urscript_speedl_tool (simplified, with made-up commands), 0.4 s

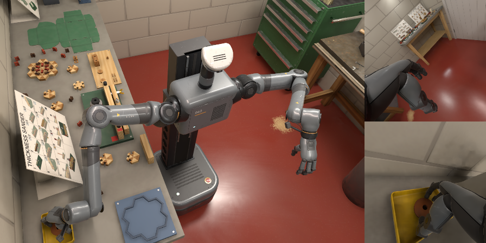R -413 1216 348, -5 99 -15, -90 2 43, 32, tips 17 14 110, 27 80 111, 6 45 63, -14 43 56. L 595 1070 610, 0 100 0, -11 0 99, 76, tips 16 0 124, 28 -92 125, 6 -93 125, -17 -93 121. Base. Camera 1230, 6 80 60, 100 -8 0

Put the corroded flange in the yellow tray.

right: speedl(in_tool([-0.003, 0.002, 0.016, 0.00, 0.00, 0.00]), a=5)
right: rq_move(209)
right: set_thumb([0.000, 0.000, 0.000])
right: set_index([0.000, 0.000, 0.000])
right: set_middle([0.000, 0.000, 0.000])
right: set_ring([0.000, 0.000, 0.000])
left: speedl(in_tool([0.000, 0.000, 0.000, 0.00, 0.00, 0.00]), a=5)
left: rq_move(53)
left: set_thumb([0.000, 0.000, 0.000])
left: set_index([0.000, 0.000, 0.000])
left: set_middle([0.000, 0.000, 0.000])
left: set_ring([0.000, 0.000, 0.000])
set_base([0.000, 0.000, 0.000])
